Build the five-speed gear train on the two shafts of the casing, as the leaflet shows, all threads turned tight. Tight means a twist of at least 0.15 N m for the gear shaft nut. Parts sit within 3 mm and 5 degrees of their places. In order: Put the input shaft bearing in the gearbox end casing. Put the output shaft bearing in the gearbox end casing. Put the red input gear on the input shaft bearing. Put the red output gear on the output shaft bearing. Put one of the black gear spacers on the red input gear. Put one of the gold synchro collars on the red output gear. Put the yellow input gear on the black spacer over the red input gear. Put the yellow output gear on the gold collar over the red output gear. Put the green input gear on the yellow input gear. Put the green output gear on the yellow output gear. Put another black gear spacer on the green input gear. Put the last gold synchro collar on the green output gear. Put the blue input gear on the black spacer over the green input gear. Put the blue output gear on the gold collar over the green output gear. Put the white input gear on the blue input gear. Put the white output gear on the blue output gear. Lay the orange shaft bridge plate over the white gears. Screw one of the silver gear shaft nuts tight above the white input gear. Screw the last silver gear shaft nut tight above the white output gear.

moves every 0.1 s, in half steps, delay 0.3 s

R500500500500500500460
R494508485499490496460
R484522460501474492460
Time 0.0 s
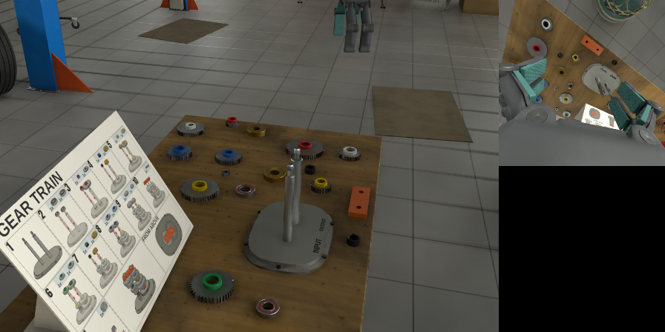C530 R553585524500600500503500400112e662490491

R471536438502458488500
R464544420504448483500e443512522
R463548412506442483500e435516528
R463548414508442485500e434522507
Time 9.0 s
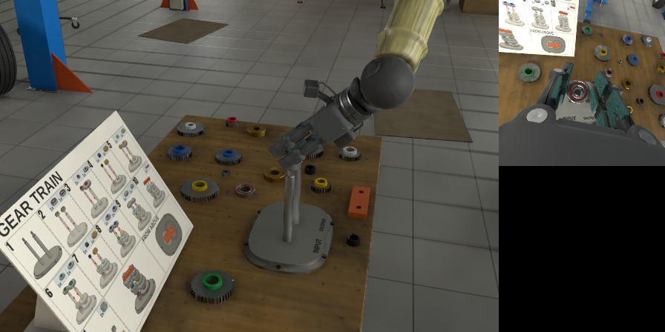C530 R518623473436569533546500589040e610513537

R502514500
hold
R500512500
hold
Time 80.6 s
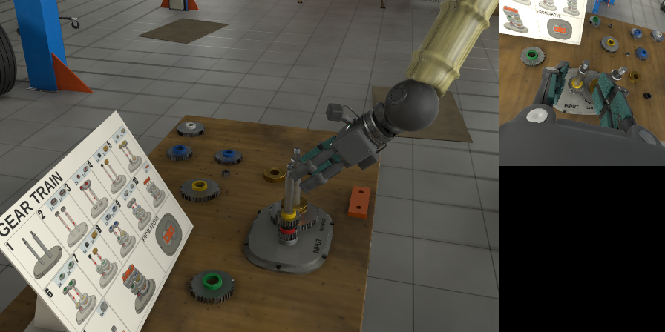C530 R527628470433569528539500592054e631500499

R427496567500494500500e462516556
R427522567e452526545
R433540566500496502500e448532534
R436552564500496502500
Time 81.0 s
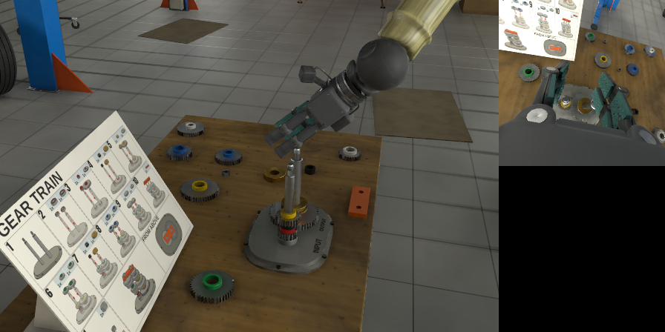C530 R514617481433570525535500594054e631498514

R440556563500496502500
R442560563500496500500
R444560561500496500500e444544530
R444560559500496502500e444546534
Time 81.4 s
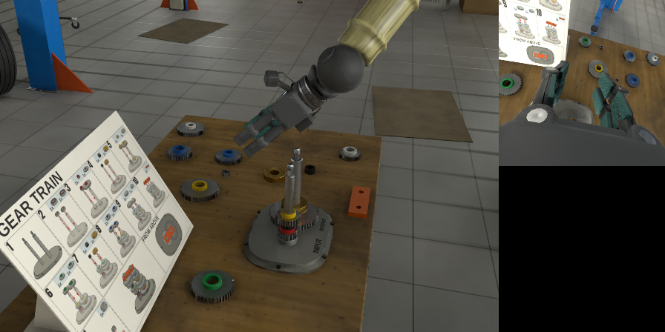C530 R499626495432570523532500595054e620505522

R442562561500496502500e444550534
R442562559500496500500e446552534
R442562561500496500500e449556538
R444562561500496502500e451558537
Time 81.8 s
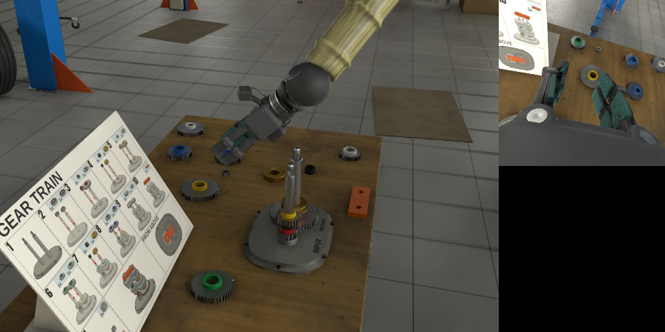C530 R487639509431570521529500596054e608514529

R448556558500496502500e455556537
R456546547e464548531
R472530528
R488514512
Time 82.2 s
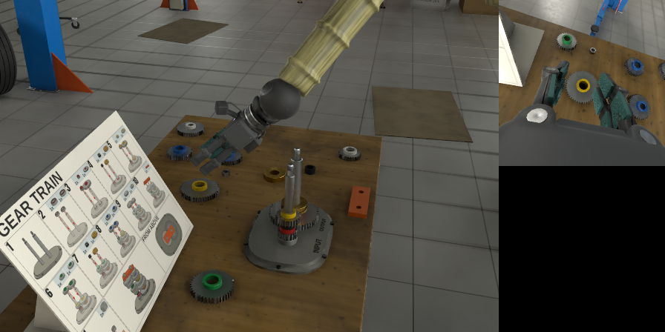C530 R474652522431570519527500596054e597526536

hold
hold
R502498498500498500500
hold
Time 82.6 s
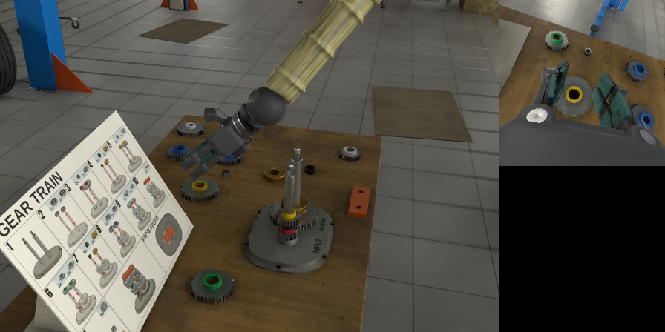C530 R469658528431570518526500597054e591533540

hold
R499518496
R499538494
R497548496
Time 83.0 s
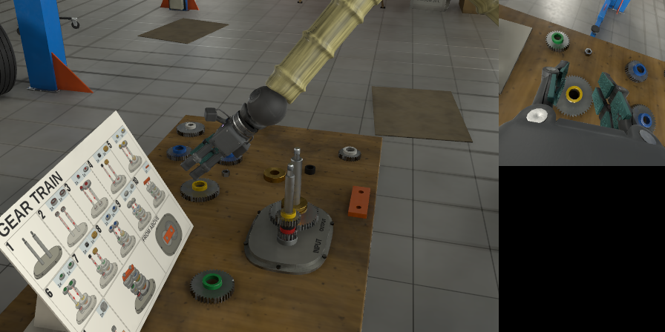C530 R469658528431570518525500597054e592533541

R500540498
R502520498
R502506500
hold
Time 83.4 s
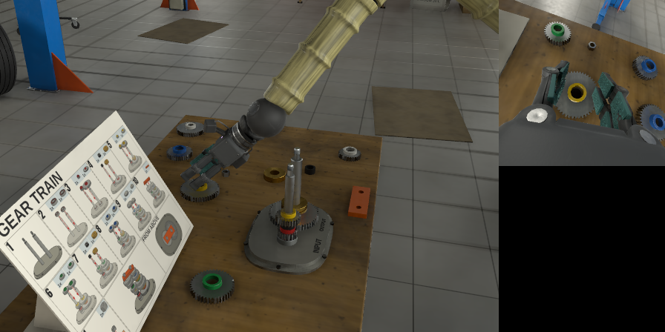C530 R469665527431570518525500597054e588537542

hold
hold
R500500500500500500470
hold
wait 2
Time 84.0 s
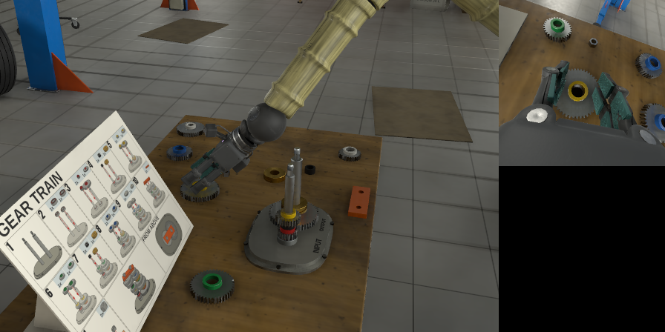C530 R469667527431570518525500597054e587539542

hold
R500480498
R502452498e521468489
R513420490e538446482
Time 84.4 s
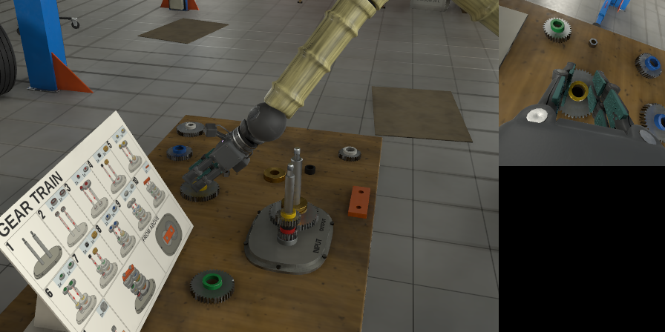C530 R469667527431570518525500597034e587539542

R533404477500502502500e549432475
R547404465e557428472
R557414459502502500500e560430471
R561420459
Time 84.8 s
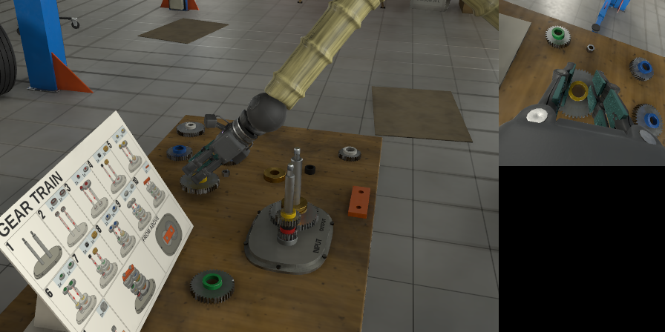C530 R470659526431570518525500597033e591533540

R560418457500502500500
R562418455
R562420455500502500500e566446482
R564424454500504500500e567450488
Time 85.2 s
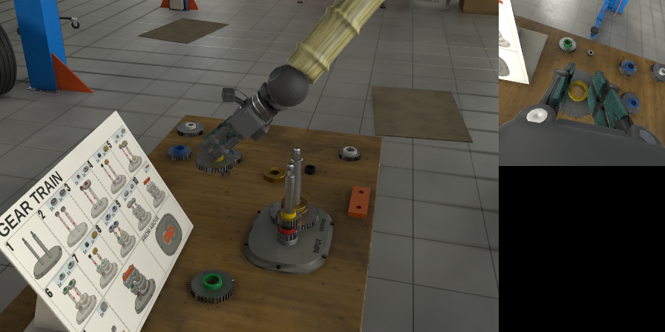C530 R481641519431570519526500596033e604518535

R566428456
R572436451
R577442446500502500500
R581460444e563464473
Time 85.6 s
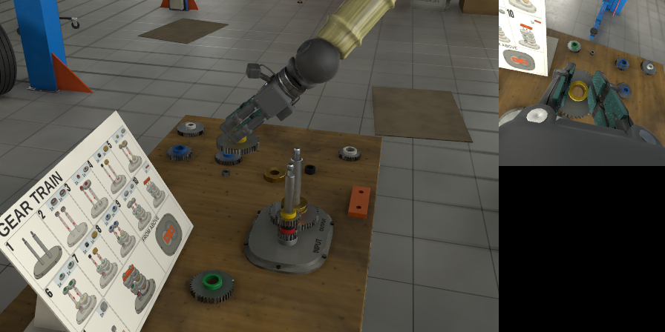C530 R494625510431570520528500596033e619506530

R584478441500504500500e558470465
R577498448e543480463
R563514459500502500500e529488461
R539516474e514494472
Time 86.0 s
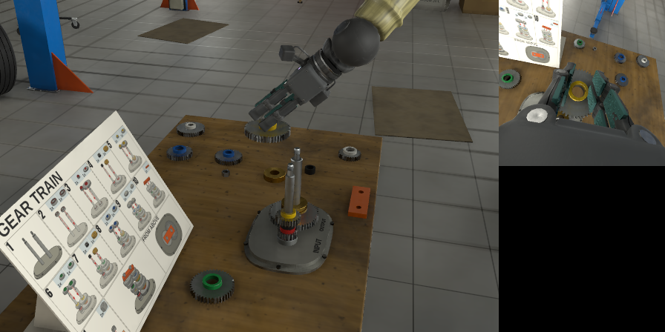C530 R510614499432570521530500596033e634497526

Re504498487
hold
hold
R500510500500498500500
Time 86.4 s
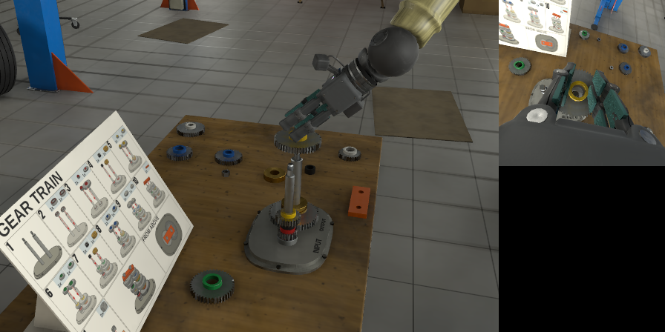C530 R523616490432570522531500595033e641493518

R498524500500494500500
R498534502e479512493
R500532502e478512491
R502530500e478512491
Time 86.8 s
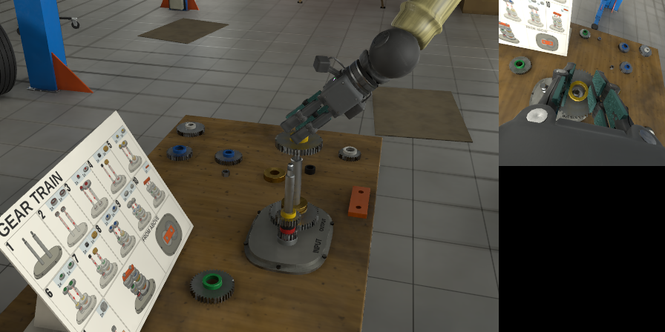C530 R523617490432570522531500595033e640494517

R504524497e481510493
R502514500
hold
hold
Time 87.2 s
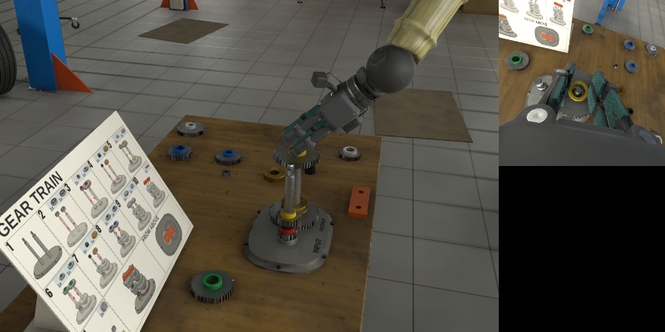C530 R523625490431570520529500596033e635496516

hold
hold
hold
R502522500
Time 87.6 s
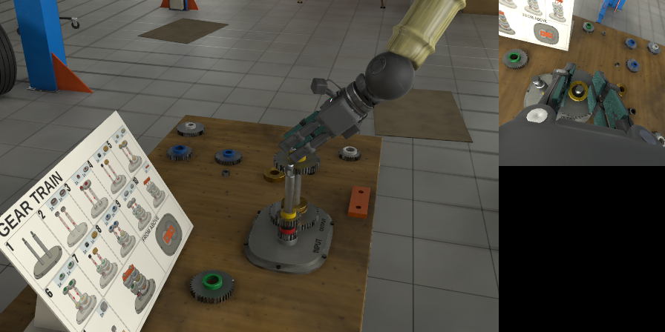C530 R523627490432570520529500596033e633497515

R502550500
R502570500e447532494
R502570500e444536502
R502562500e446536504
R504554499
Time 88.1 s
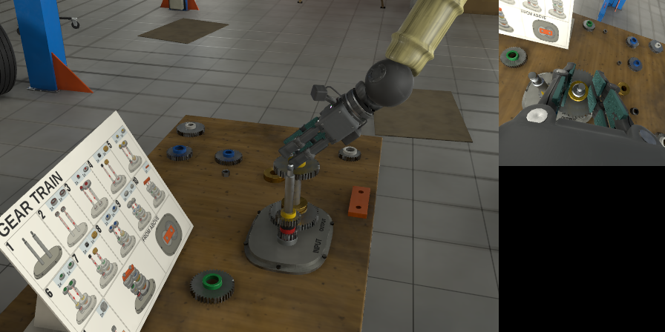C530 R523632490431570520529500596033e630499514

R502540500
R502528500
R504512499
hold
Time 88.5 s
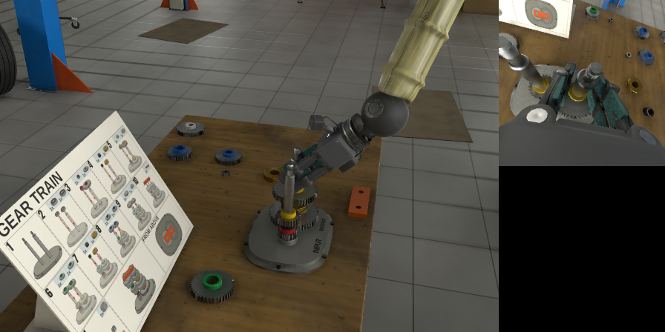C530 R523647490431570521529500596033e618506515

R502502500500500500500
hold
R500504500500500500517
hold
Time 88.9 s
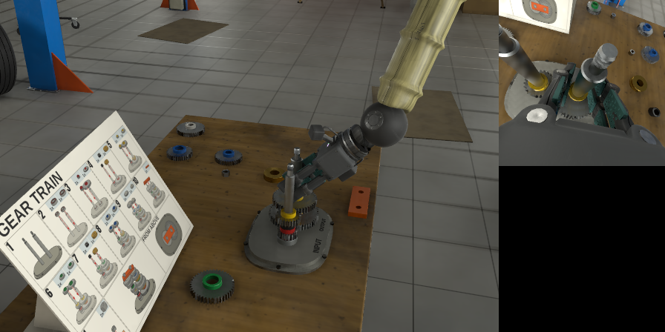C530 R523650490431569521529500596033e615508515

hold
hold
R506498499
R523480495
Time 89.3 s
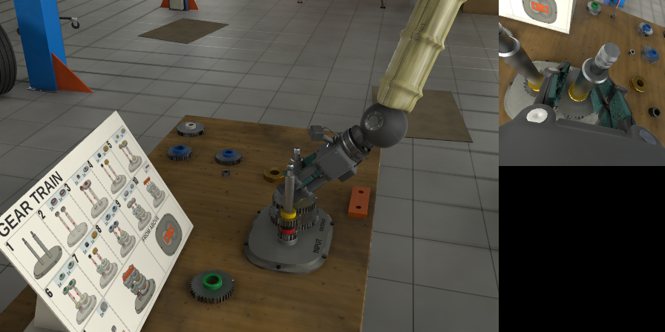C530 R523651490431569521529500596050e615508514

R543456488
R556430484
R555412486e599442500
R528400500500496498500
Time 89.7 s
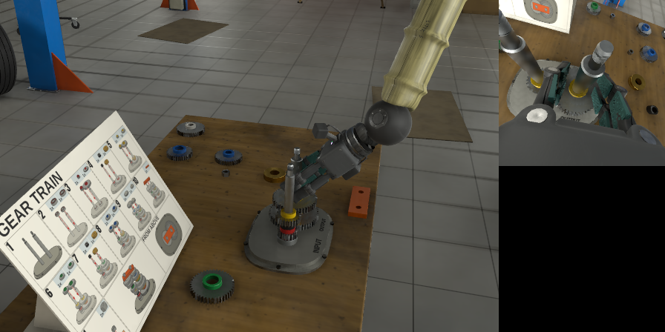C530 R526648490431569521529500596051e617507514

R494398515500494498500
R455410525500494500500
R428434531500494500500e506496542
R408470534500494500500e466514543
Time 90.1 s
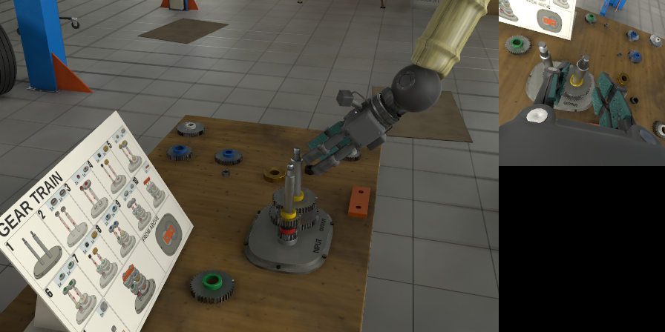C530 R534629488431569519527500596051e636496514

R396498535500494500500e438528533
R395520529500494500500e424538521
R399534525500494502500e419544514
R400544525500496502500e417550510
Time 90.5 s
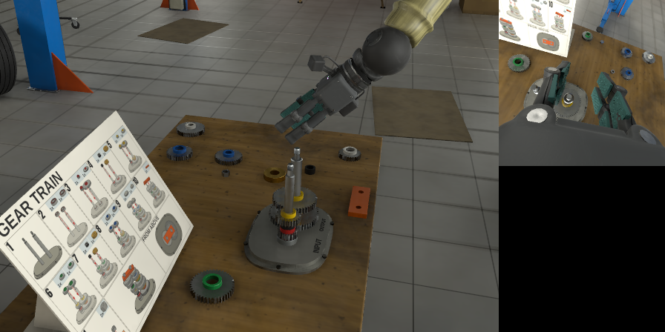C530 R518618495430570516523500597051e639494522

R403548526500496502500e417554510
R404550524500496502500e421558509
R404548524500496502500e423560509
R402550524500496502500e423564511
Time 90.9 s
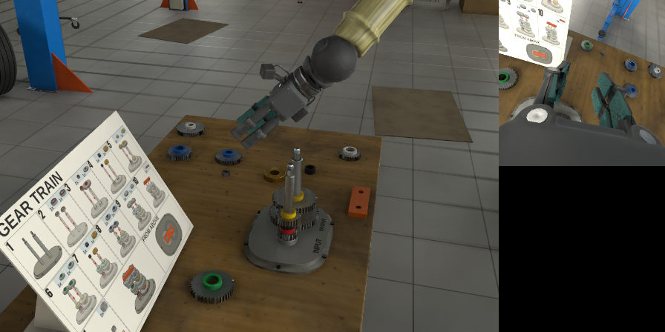C530 R496625501430570514519500598051e622503526

R402550522500494502500e427568511
R402550522500494502500e429574512
R402548524e432576516
R402548524498496502500
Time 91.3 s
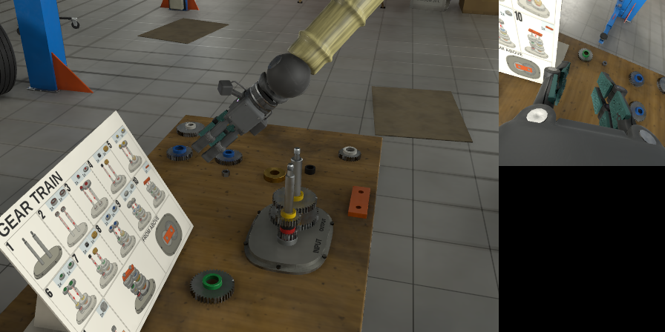C530 R475636506429570512516500599051e605516528

R402550524498494502500
R402550524500494502500
R406548522
R418542520500496502500
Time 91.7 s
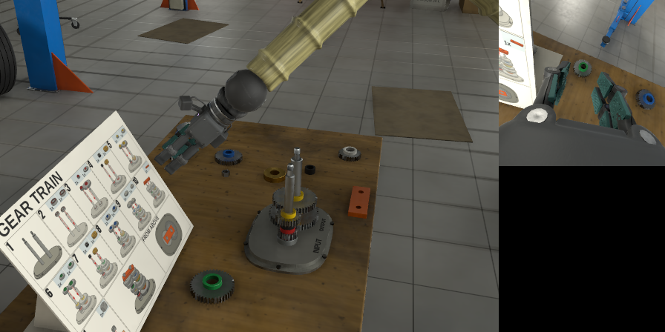C530 R454646512429570509513500599051e590533532

R432534516
R461520510
hold
hold
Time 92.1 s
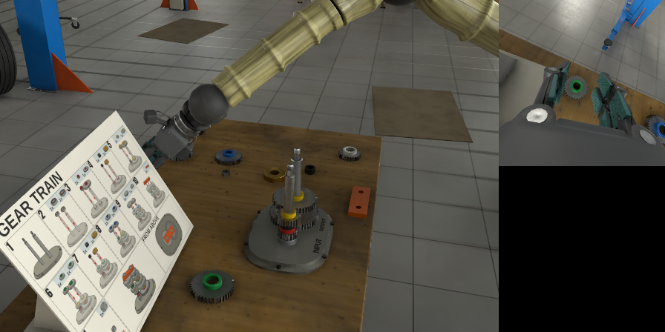C530 R435656517429570507510500600051e578553539

R501496496
R498504498500500500497
R497520494e494516503
R499534490e490524497
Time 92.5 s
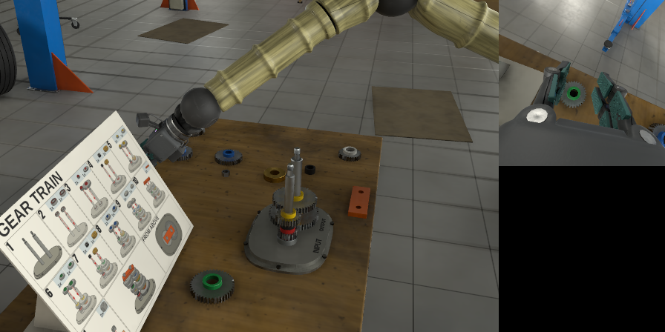C530 R432657517428569507509500600051e575560540

R499542492e488522488
R499540496500498500500e490518485
R500522498e495510491
hold
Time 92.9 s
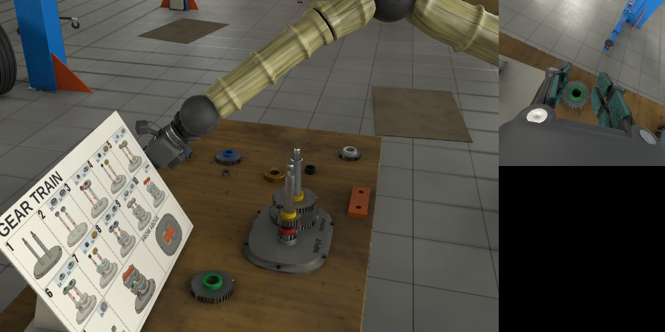C530 R431663516428569507509500600048e574562540

hold
R502500500
R502502500500500500470
hold
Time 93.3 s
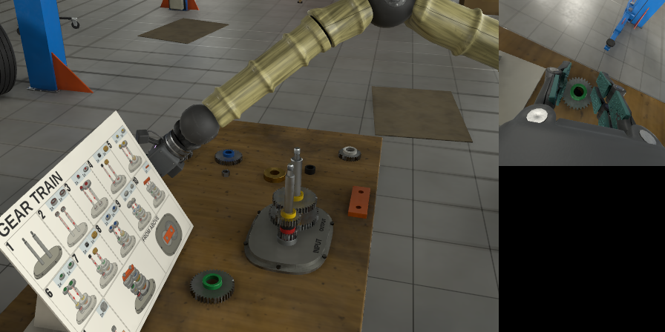C530 R431667516428569506508500600048e573565538

R500498498
hold
R500492500
R502468500
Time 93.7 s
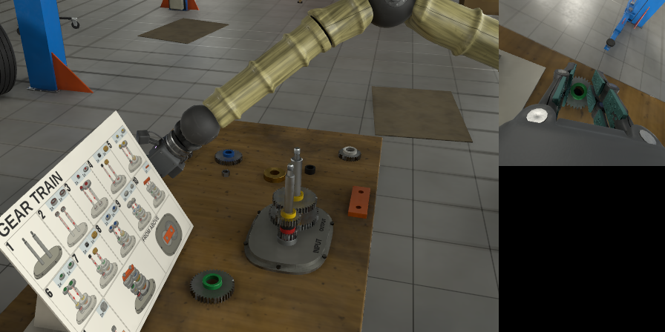C530 R431667516428569506508500600030e573565538

R508438497
R531418489500502500500
R556414480500504500500
R573420473500506500500e550402481
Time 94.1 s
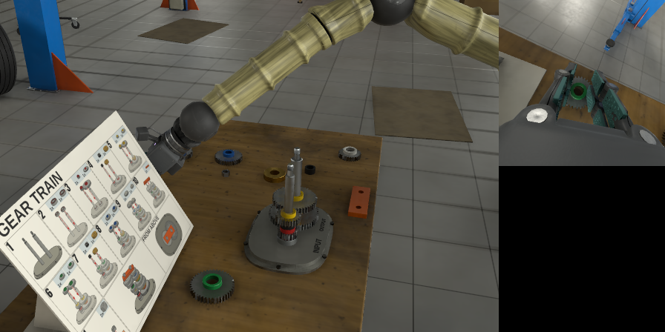C530 R431663516428570506508500600030e573564539

R583430470500508500500e555404476
R585436472500508498500e558408471
R585436470500506498500e560412471
R586436469500506498500e563420475
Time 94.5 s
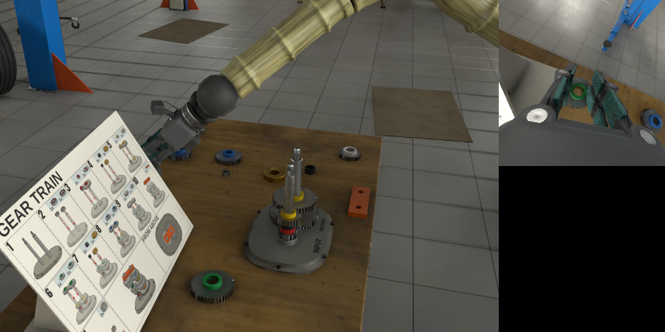C530 R444646512428569508512500599030e582546537

R588436469500506498500e567422476
R587438471500508500500e568430480
R586438469500508500500
R588444465502506498500
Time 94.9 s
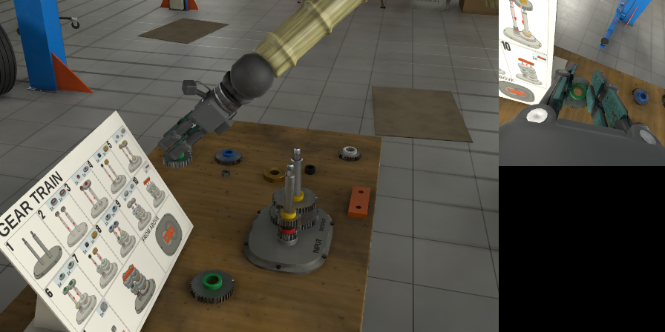C530 R462633506429569511516501599030e595527530

R589448461502506498500
R590454455500508500500e569446472
R590462451500508500500e566452468
R591472446500508498500
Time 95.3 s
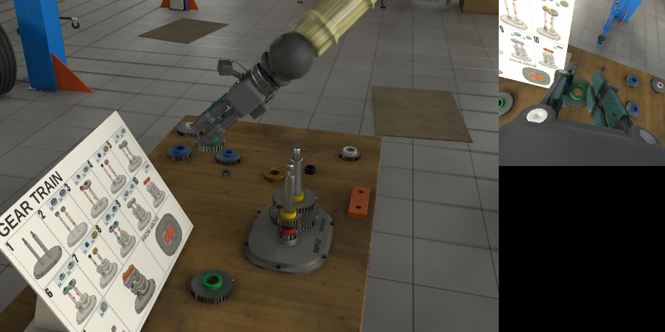C530 R480621499430569515521500598030e611512525

R592480440500506498500
R590490434500508498500
R585502431500508500500e550480442
R570512439500506500500e537488446
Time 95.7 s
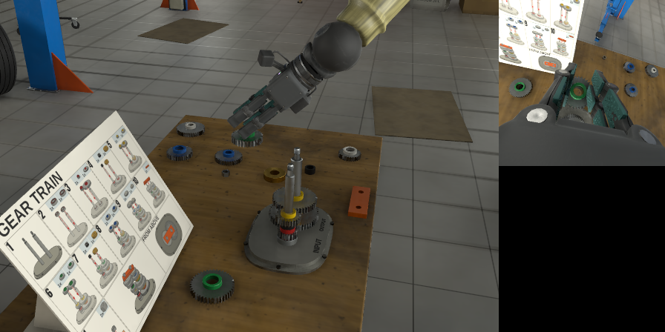C530 R500613488430569519526500596030e625501517

R553514450500504498500
R530508471500504498500
hold
hold
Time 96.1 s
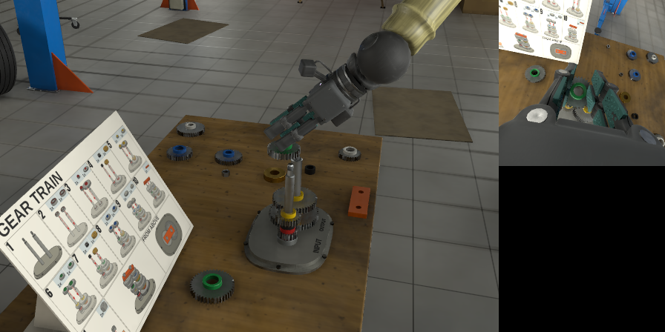C530 R516614475431569522531500595030e637496505

R500500500
R502502500
R500516500
R496534503
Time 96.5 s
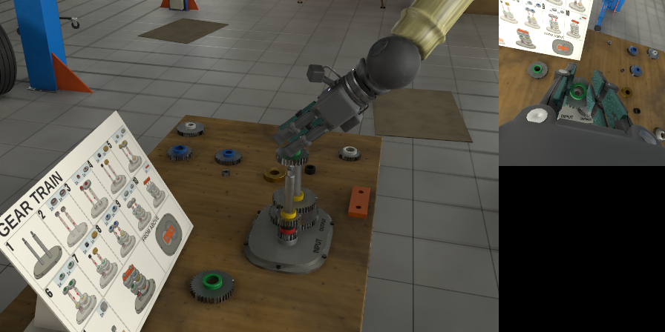C530 R518615473432570523532500595030e638496502

R496542503
R500538500e485514478
R504532499e476512503
R502528500e469512525
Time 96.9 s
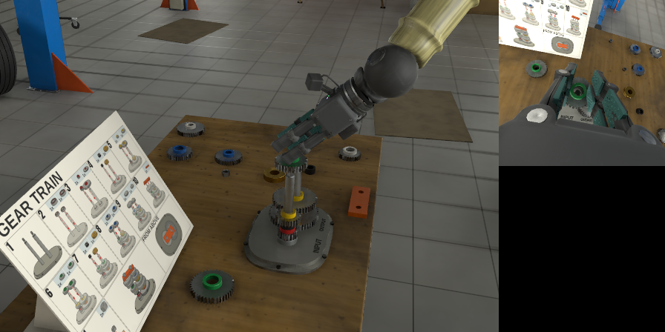C530 R518620473432570523532500595030e637497499

R500518498e477508522
Re492502511
R502496498
hold
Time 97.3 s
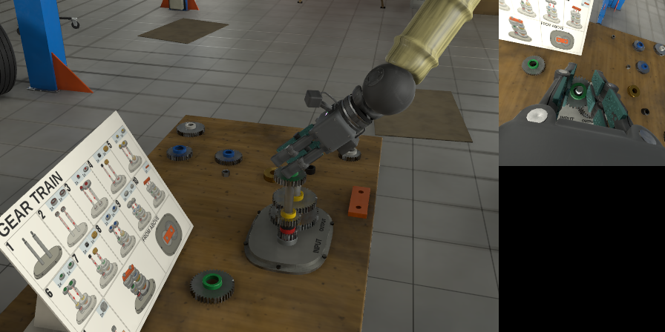C530 R518627473432570523532500595030e632500499

R500504498
R502528498
R502554498
R500570498e465530469
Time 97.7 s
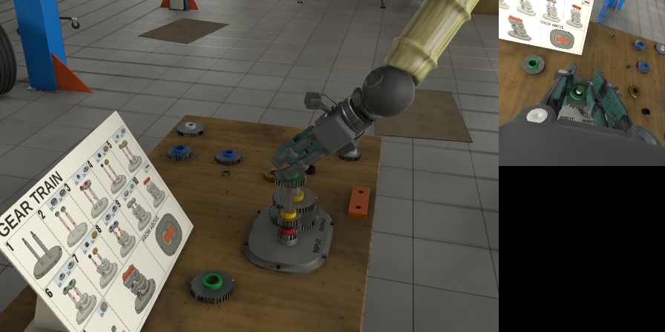C530 R518627473432570523532500595030e630500500

R500566498e450532503
R502552500e447528528
R500536500e461520526
R502516498
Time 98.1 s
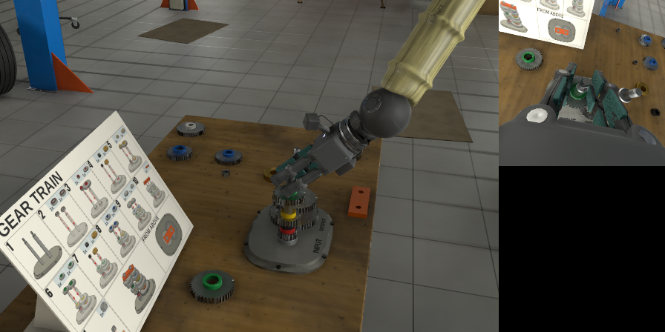C530 R518639473432570523532500595030e626504495

R502504498
hold
hold
R500504498498500500524
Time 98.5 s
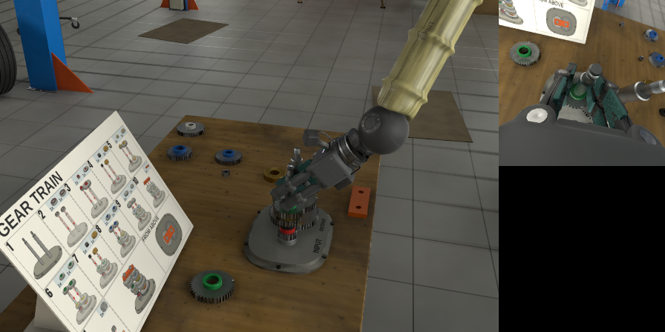C530 R518645473432569523532500595030e618508498

hold
hold
hold
hold
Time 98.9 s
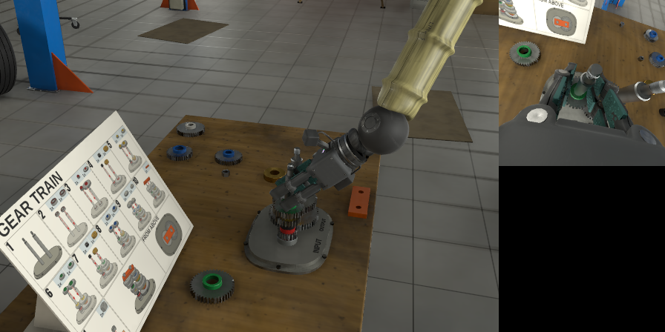C530 R518645473432569523532500595036e618508498

hold
R512492498
R533470491
R551450476
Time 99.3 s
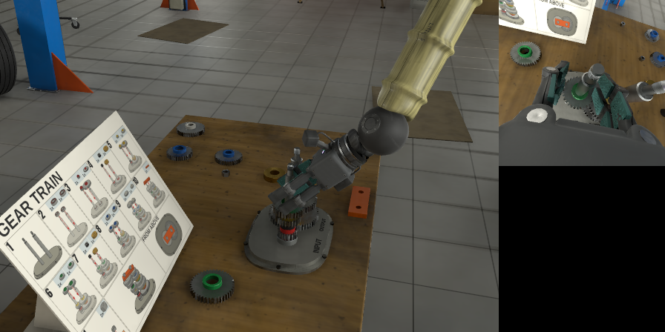C530 R518645473432569523532500595054e618509498

R561440459e562462495
R543462437500502498500e534482487
R508498416500504498500e474518490
R471528411500506500500e438544477
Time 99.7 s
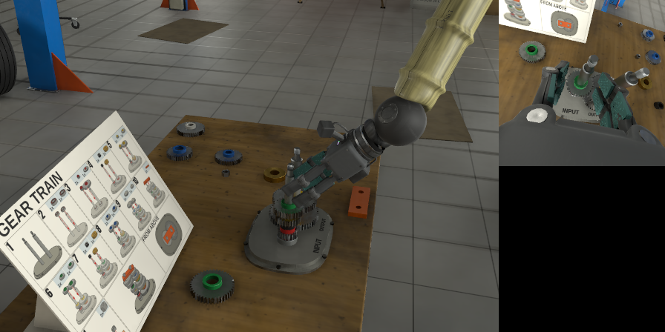C530 R526638470431569523532501595054e625504498

R444540421500506500500e429558458
R428542436500506500500e432562451
R416542452500504500500e431566459
R406542467500504500500e433568469
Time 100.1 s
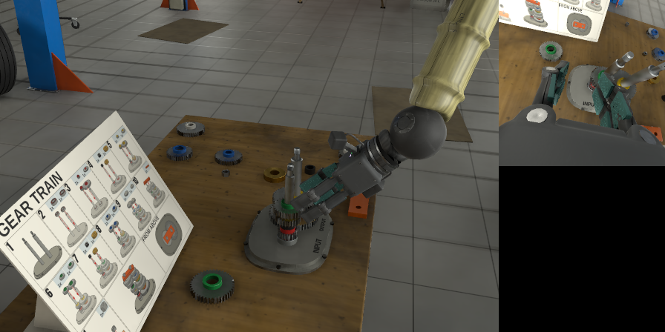C530 R525638453433570525535500594054e623506494

R400542478500504500500e419574500
R401538484498504502500e412580523
R398540493e421582515
R404536496500502502500e441574500
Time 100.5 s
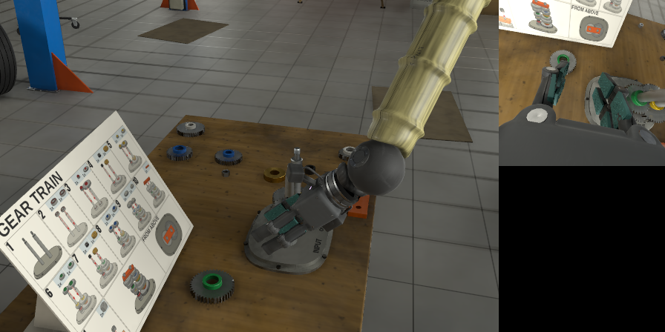C530 R507647443434570528539499592054e608520486

R419530496500502502500
R445518496
R474508500
hold
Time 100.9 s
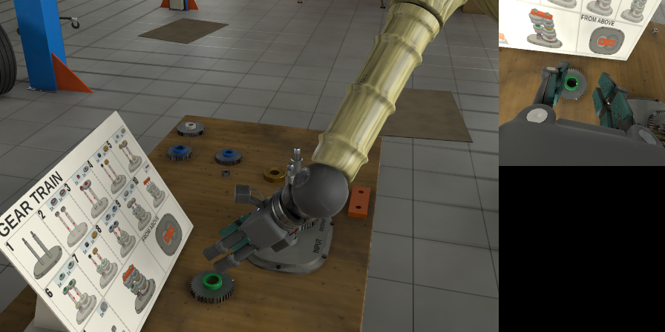C530 R486655441435570530542500591054e592537488

hold
hold
R498518502
R496538501
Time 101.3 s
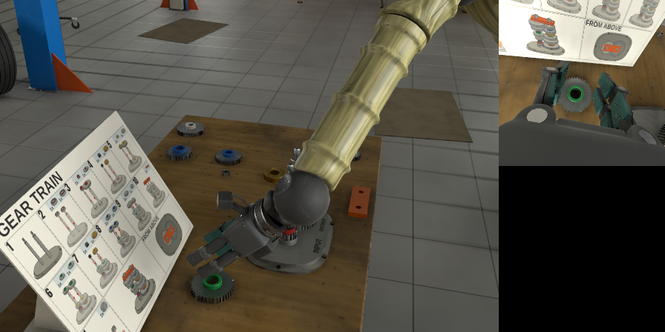C530 R481657441435570530542500591054e588543487

R498546498e484528490
R500540500
R500522502
hold
